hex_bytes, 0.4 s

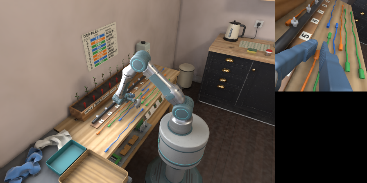R -49 958 1228, 39 49 78, 90 -3 -43, 11. Base. Camera 1001, -1 60 80, 100 1 0

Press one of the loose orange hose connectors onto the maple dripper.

7E882680A6918757BCBC0800800800
